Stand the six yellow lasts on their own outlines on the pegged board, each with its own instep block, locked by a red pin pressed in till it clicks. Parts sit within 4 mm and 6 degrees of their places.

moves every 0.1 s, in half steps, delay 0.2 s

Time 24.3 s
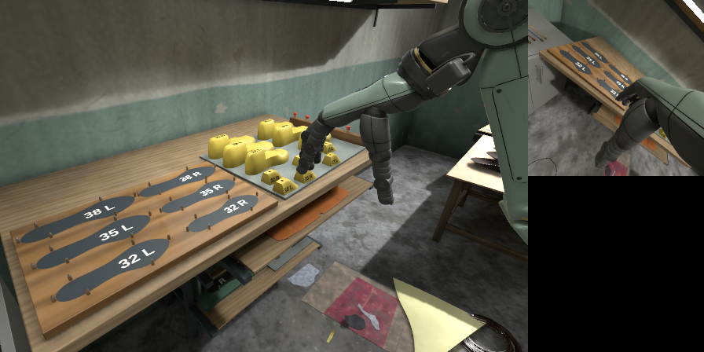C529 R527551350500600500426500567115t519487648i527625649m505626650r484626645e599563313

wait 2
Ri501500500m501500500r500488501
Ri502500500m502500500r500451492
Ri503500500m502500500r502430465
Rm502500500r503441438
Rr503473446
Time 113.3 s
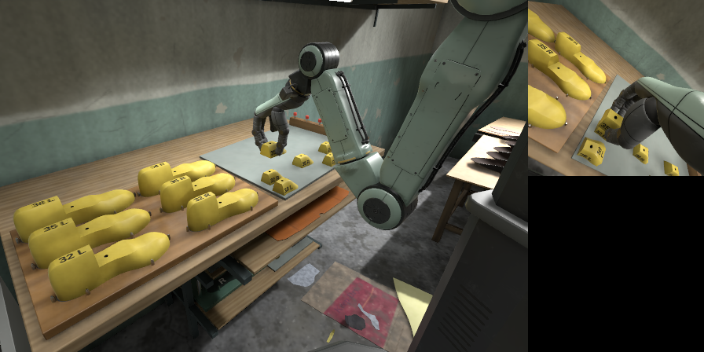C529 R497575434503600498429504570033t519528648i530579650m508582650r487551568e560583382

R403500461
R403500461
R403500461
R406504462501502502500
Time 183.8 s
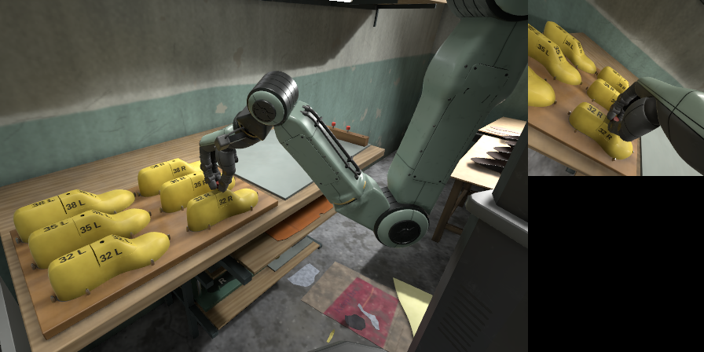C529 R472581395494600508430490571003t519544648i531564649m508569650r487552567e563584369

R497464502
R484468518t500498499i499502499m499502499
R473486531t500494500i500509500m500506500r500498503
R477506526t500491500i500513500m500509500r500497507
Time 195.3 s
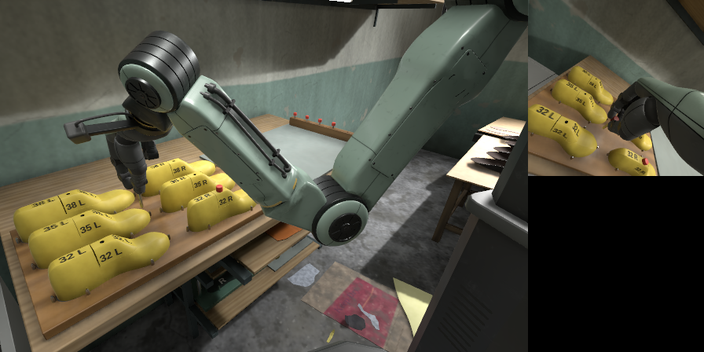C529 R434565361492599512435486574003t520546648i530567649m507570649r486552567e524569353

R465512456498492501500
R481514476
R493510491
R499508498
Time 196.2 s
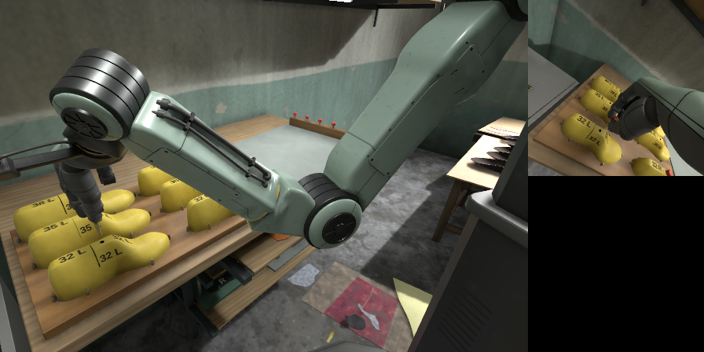C529 R426569350491599510431486571003t520546648i530567649m507570649r486552567e521566349

R499504498500500497500
R498510497501500494500
R498514497501500494500
R499516498
R499518498
R500520500
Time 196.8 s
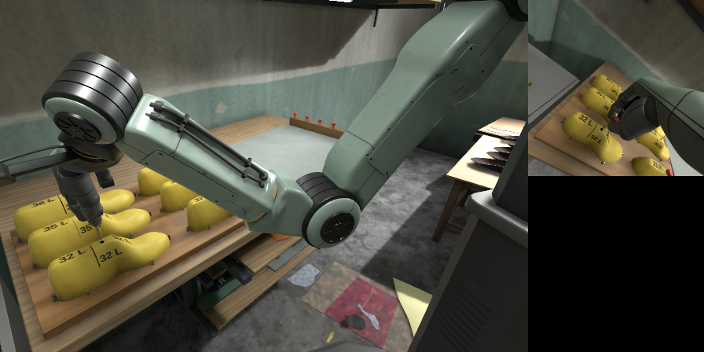C529 R425571350494599511430488571003t520546648i530567649m507570649r486552567e521566349

R500522500
R500524500
R500526500t502522492i498489496m500487494
R500526500
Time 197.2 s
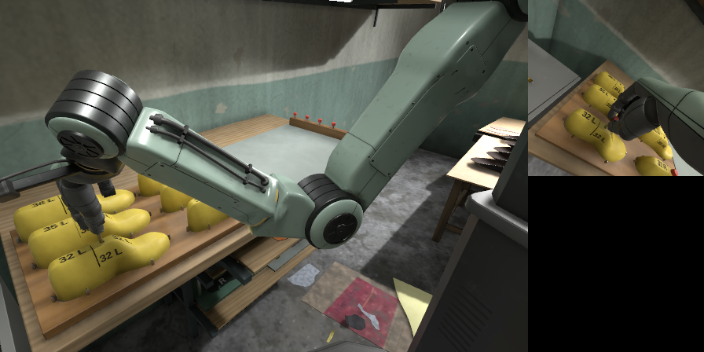C529 R425576349494599511430488571003t520546648i530567649m507570649r486552567e522567349

R500528500
R500528500499500498500
R500526500
hold
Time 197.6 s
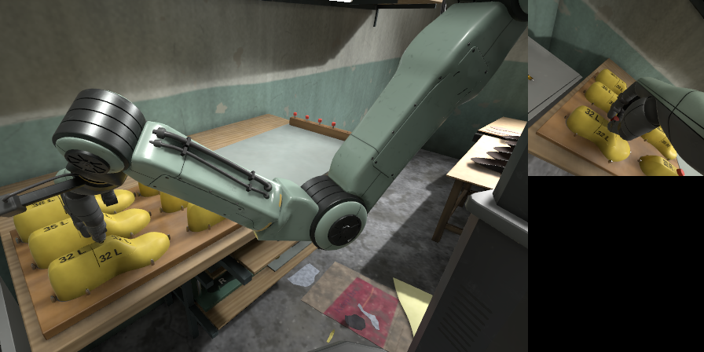C529 R425579349493599510431488571003t520545648i531566649m508570649r486552567e524568350

hold
hold
R500504500t501518494i498492497m499491496
R500500500t500506498i499497499m500497499
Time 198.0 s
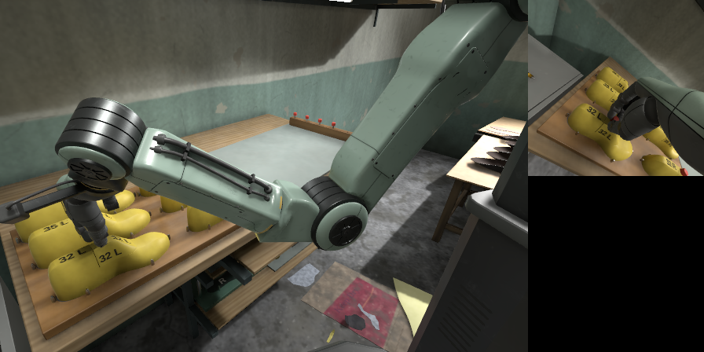C529 R425581349494599510430488571003t520545648i531566649m508570649r486552567e524569350

Rt500499500i500501500m501500500
R500496500m500501500
R500480500i500501500
R495464504t500499500m500501500
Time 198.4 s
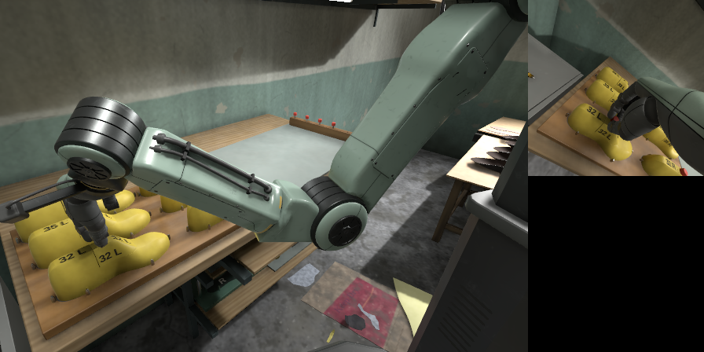C529 R425581349494599510430489571007t520543649i531567650m509571649r486552567e524568350

R485468520t500498499i500503499m500502499
R475486533t500493500i500507500m500506500r500499503
R478506527t500491500i500510500m500508500r500499506
R490520510m500505501r501499506
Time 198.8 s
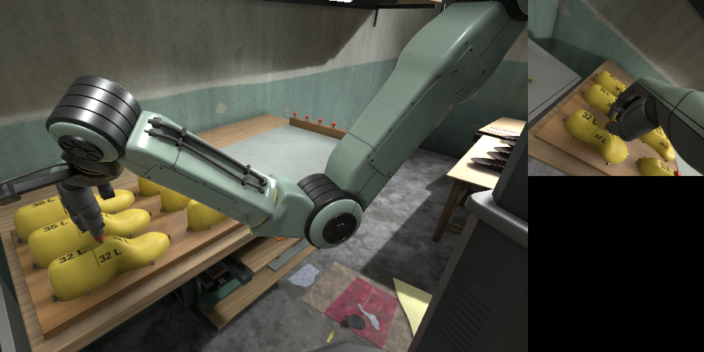C529 R423575352494599510430489571010t520542648i531569649m508573649r486552567e520566351

R502526499r501499507
R506530498t500496501i500501501r500499506
R504524499t500495502r500498505
Rt500493502r500499503
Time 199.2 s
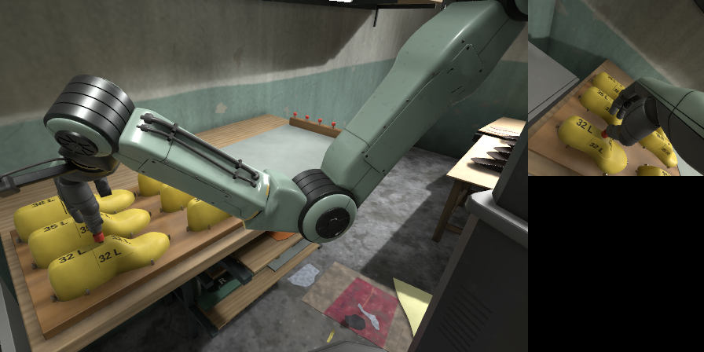C529 R421578354494599510430489571022t520538647i531578649m508579650r487550576e521567352

hold
Rt500492502
R500512500t499490502i500501500m500501500
R501496502t499489502
R509478508t500488502
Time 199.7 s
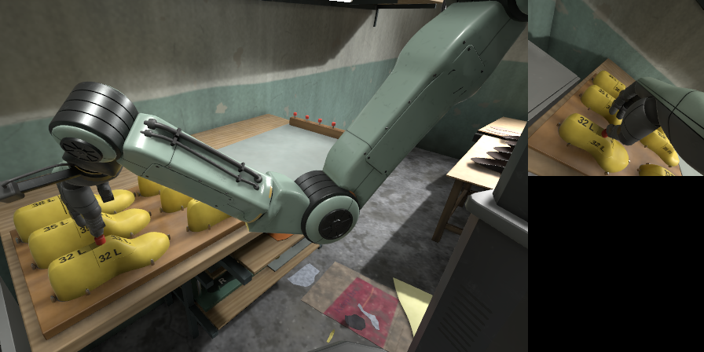C529 R421578354494599509430489571022t520538648i531578650m508579650r487548580e521567352

R532474538503504500500t500493501
R560480573501508502500t500503499
R579492593500510500500t500506499
R582498601500512500500
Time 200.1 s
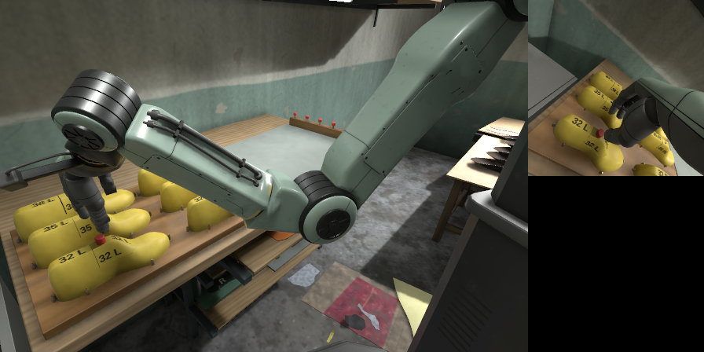C529 R426574360494599511432488572034t519526650i531579650m508580650r487548580e524569355

R582502604500512500500
R583502603502512499500
R583500603502514499500
R583500603502514499500
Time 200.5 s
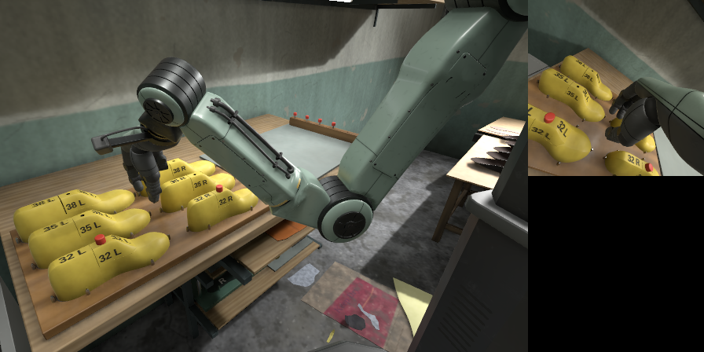C529 R443574382494599510438488578029t519532649i531579650m508580650r487548580e536576364

R583502603502512499500
R583502603502512499500
R583500603502512499500
R583500603502512499500
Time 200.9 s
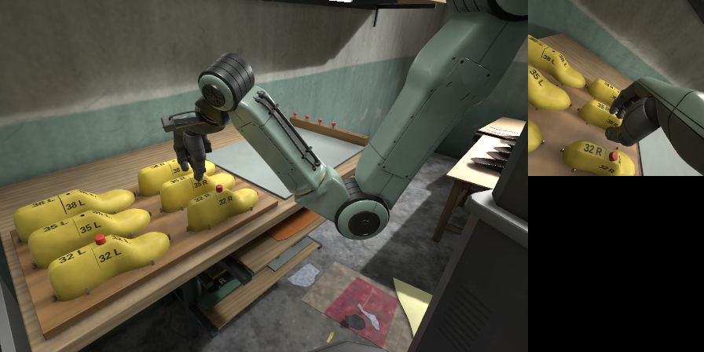C529 R461574404494599511445488583028t519532649i531579650m508580650r487548580e548581371

R583500603503514500500
R582500601503514500500
R581500599502512499500
R579500598502512499500
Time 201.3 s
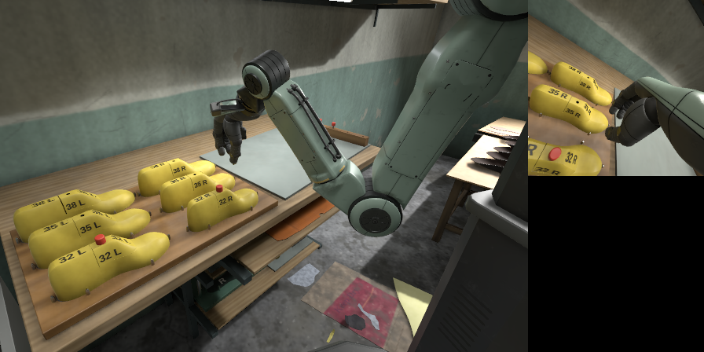C529 R480574427495599512453487588028t519532649i531579650m508580650r487548580e558583376

R578500596503512500500
R579500598503512500500
R579500598503512500500
R577500597502512499500
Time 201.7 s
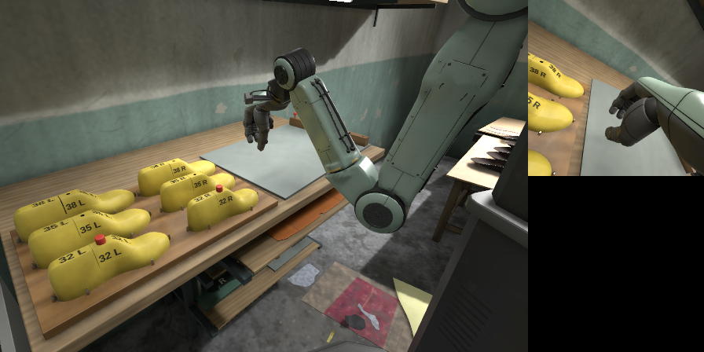C529 R497574448496599512461487591028t519532649i531579650m508580650r487548580e563583380

R578500599502512499500
R580500602503514500500
R583500603503514500500
R583500603502512499500
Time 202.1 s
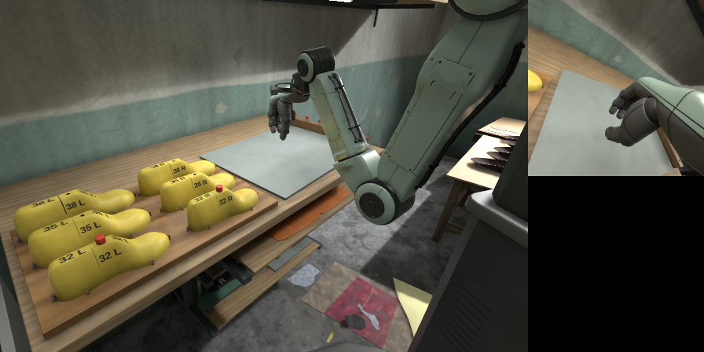C529 R515574470497599512469487594028t519532649i531579650m508580650r487548580e564582387

R582500604502512499500
R582500604503512500500
R582500604503512500500
R583498603503514500500
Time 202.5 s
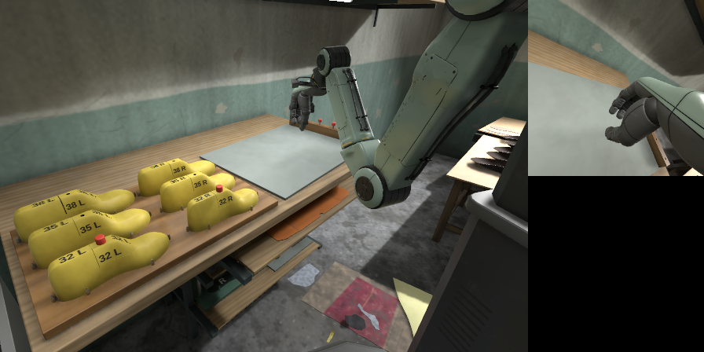C529 R533574492497599512478487597028t519532649i531579650m508580650r487548580e567579400

R583498603503514500500
R582500604503512500500
R580502602503512500500
R580506602502512499500
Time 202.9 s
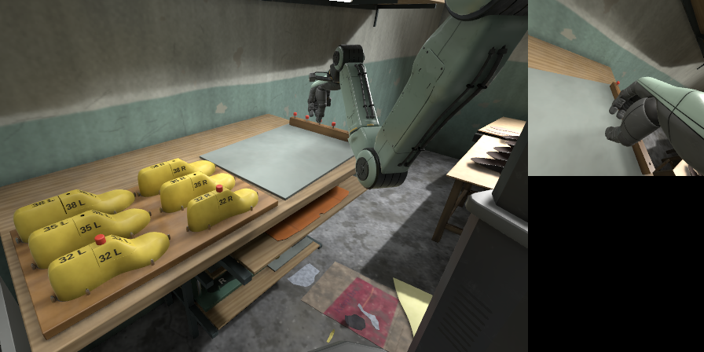C529 R551574515498599513487487598028t519532649i531579650m508580650r487548580e571574414

R573516593502512499500
R562524579504510499500
R542530553504506499500
R522530531503504500500
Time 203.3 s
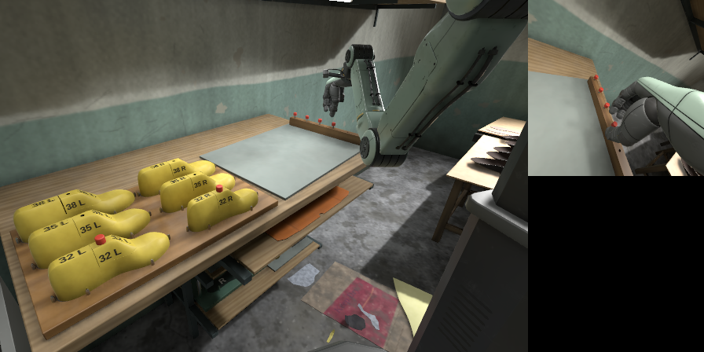C529 R568577536499599513495487599028t519532649i531579650m508580650r487548580e576567426

R508524514
R501514504
hold
hold
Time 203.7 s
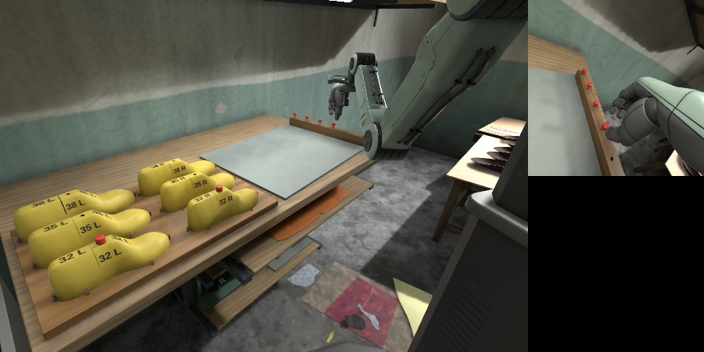C529 R573582542499599514497486599028t519532649i531579650m508580650r487548580e578567426

hold
hold
hold
R498512501
R498526501499502498500
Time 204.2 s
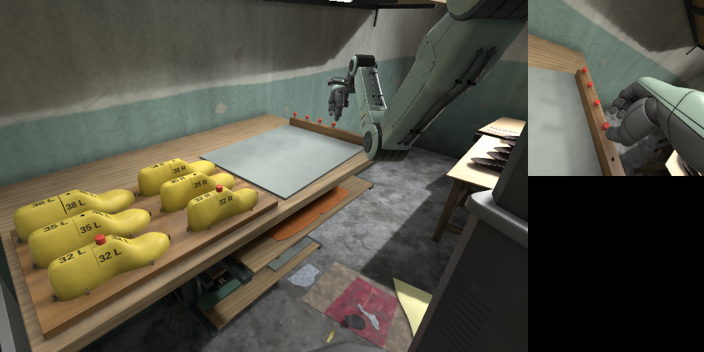C529 R573583542499599514498486599028t519532649i531579650m508580650r487548580e578567426

R500532500
R499532498
R499528498
R498518501
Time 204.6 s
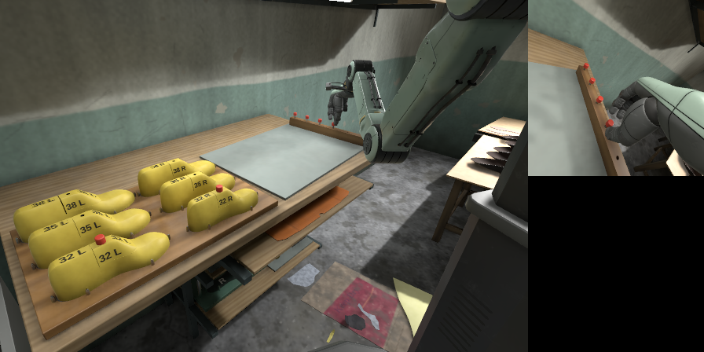C529 R573589542500599513498487599028t519532649i531579650m508580650r487548580e577568424

R500508500
hold
R500500500
hold
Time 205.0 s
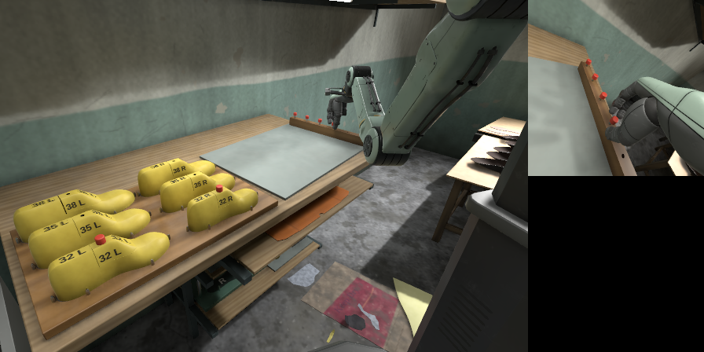C529 R573592542500599514498486599028t519532649i531579650m508580650r487548580e577569423

Rt500503500i500497500m500498500
Rt500506500i500494500m500495500
Ri500494500m500495500
Rt500506500i500493500m500494500
Rt500505500i500493500m500494500
Rt500505500i500493500m500494500
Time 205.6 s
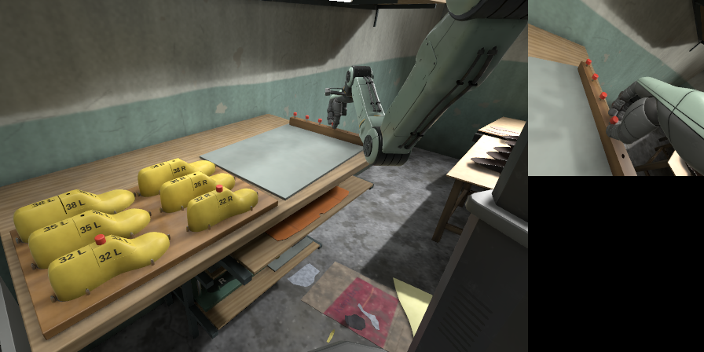C529 R573592542500599514498486599016t520538649i531573650m508574650r487548580e577569423

Rt500505500i499493500m500494500
Rt500501499i499495499m500499499
Rt501510496i499495497m499496497r500500499
Rt502520493i498491496m499492496r500500496
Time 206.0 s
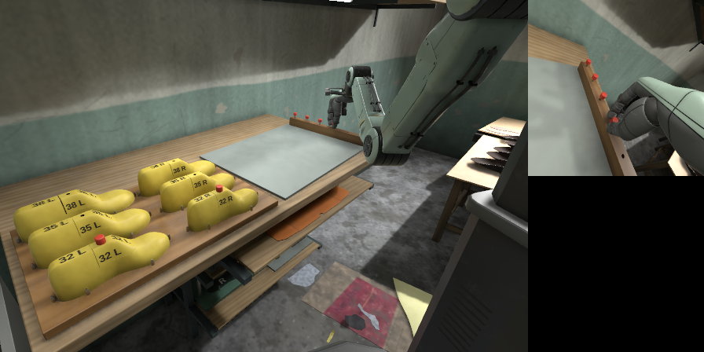C529 R573592542500599514498486599007t520541650i531566651m508569651r487548580e577569423

R500496500t502520493
R500478500t501517494i498493497r500500496
R500458500i498492497m500491496r500500497
R500440500r500500497
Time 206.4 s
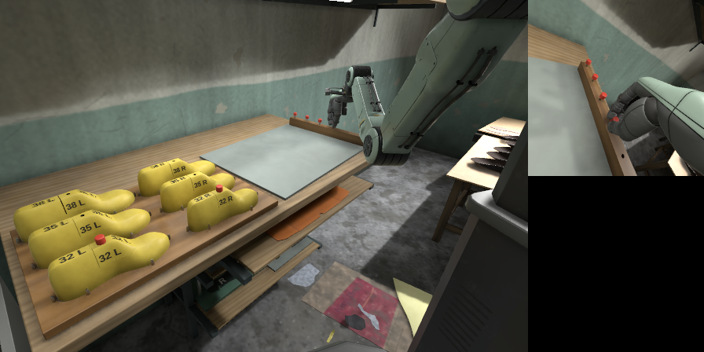C529 R573590542500599514498486599004t520545648i531565650m508569650r487549576e577568424

R499430498r500501497
R489418489500498500500t501518493i498491496m499490495r500501497
R475414474500496500500t501519493i497490496m499489495r500501497
R454434452500492500500t502521493r500501497
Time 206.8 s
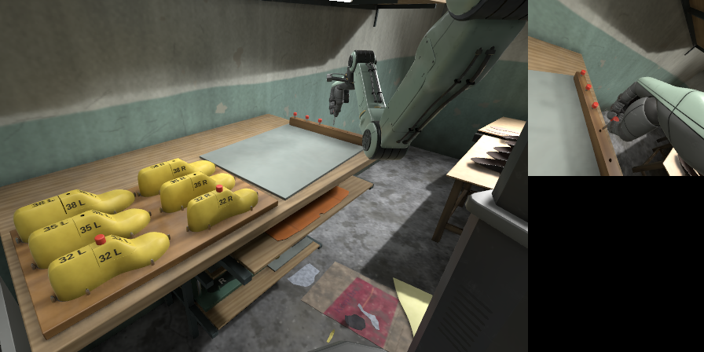C529 R572575541500599514498486599003t520545648i531565650m508569650r487549572e577565428

R438462431500488500500t502522492i497490496m500488495r500501497
R428484422497486500500m500488494r500501498
R424496420497486500500i498489495r500501499
R424502420497486500500
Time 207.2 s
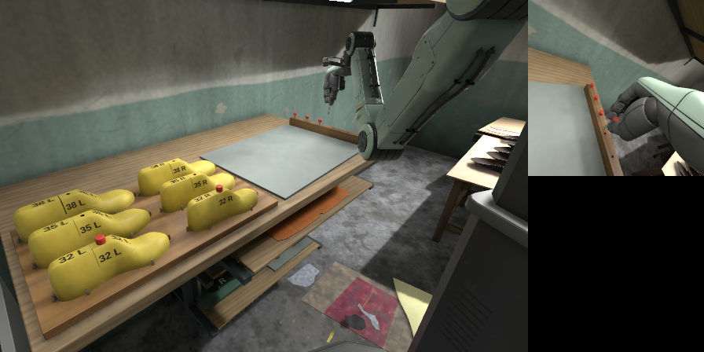C529 R559565527499599515490485598003t520545648i530565650m508569650r487551568e572568424

R426504418498486501500
R423502418498486501500
R423502418497486500500
R424502420497484500500
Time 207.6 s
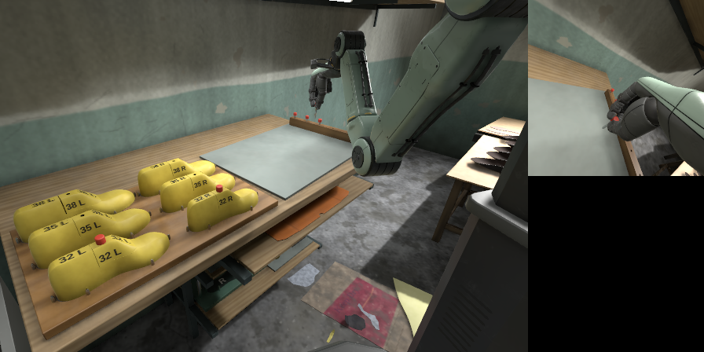C529 R543565510498599515480485597003t520545648i531564649m508569650r487551568e567574414

R424502420498484501500
R424502417498486501500
R424502417498486501500
R424502420497486500500
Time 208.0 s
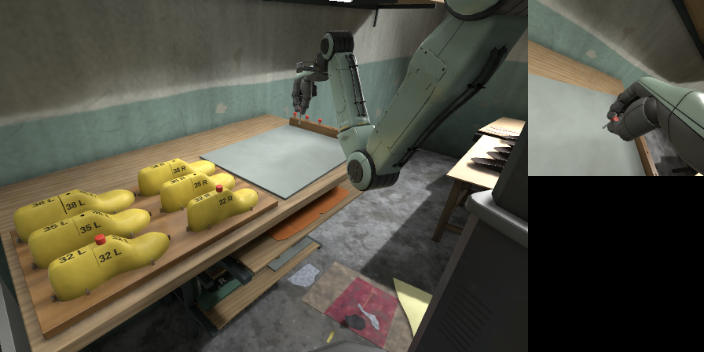C529 R526565492496599515470485594003t520545648i531564649m508569650r487551568e563577404

R424502420497486500500
R424500420498486501500
R426502418498484501500
R424500420498484501500
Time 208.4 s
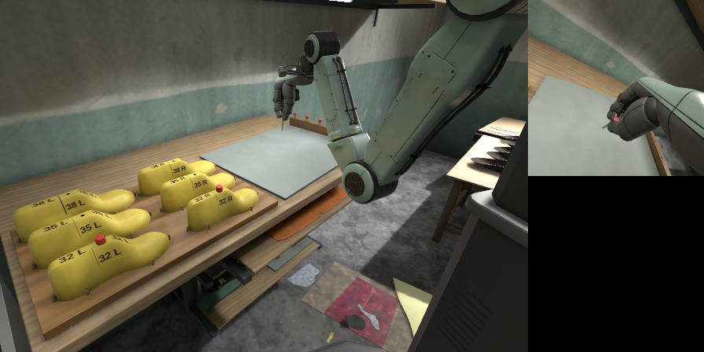C529 R510565474495599514460485591003t520545648i531564649m508569650r487551568e558579396

R424500420498486501500
R426502418497486500500
R427502420497486500500
R425500421498486501500
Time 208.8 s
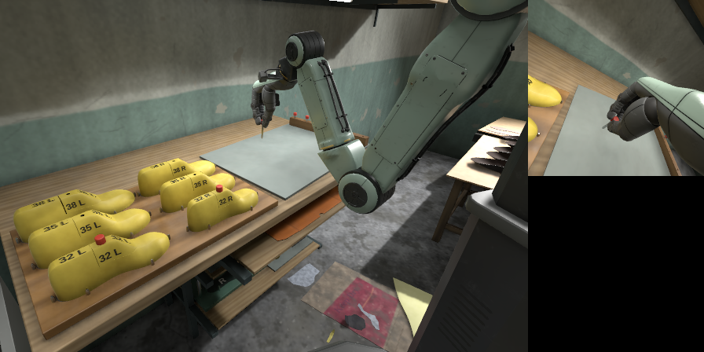C529 R493565456494599513451486586003t520545648i531564649m508569650r487551568e554580389

R425500421498486501500
R424500420498486501500t501522492i497491497m499487494
R424500420498484501500
R427500420498484501500
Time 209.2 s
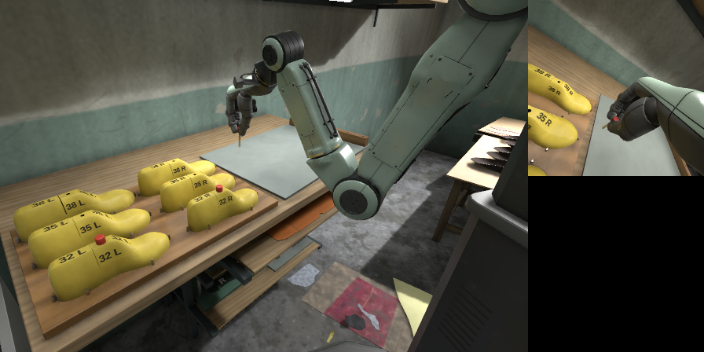C529 R476565439493599512442486580003t520545648i531565649m508569650r487551568e549580384

R428500422498486501500
R432502426498488501500
R439506436498488501500
R456512453498490501500
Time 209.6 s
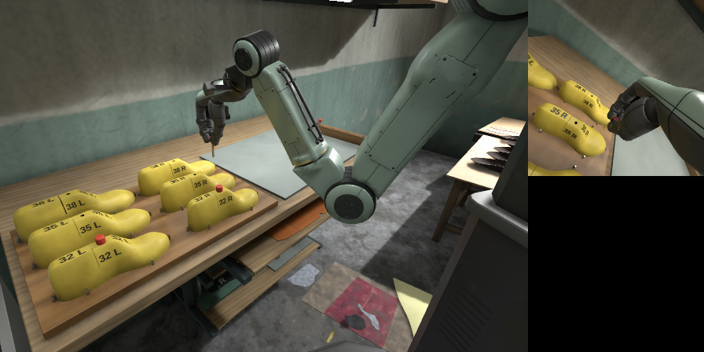C529 R461565421491599511434486574003t520545648i531565650m508569650r487551568e542578379

R473516473
R490514487498498501500
R498508497
hold
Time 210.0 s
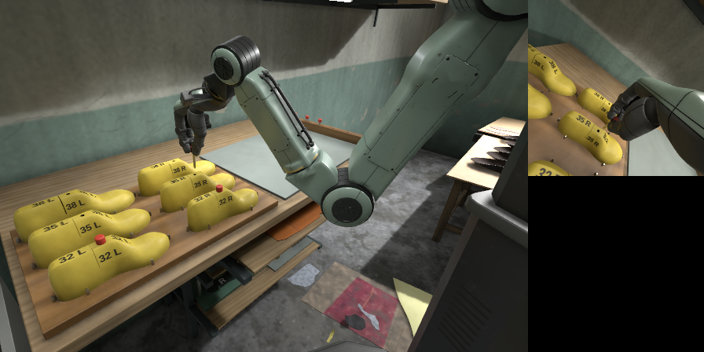C529 R454568414491599510431486571003t520545648i531565650m508569650r487551568e540578377

R500500500
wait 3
R499506498498500497500
R498514497498500494500t500522491
R499518498499500496500
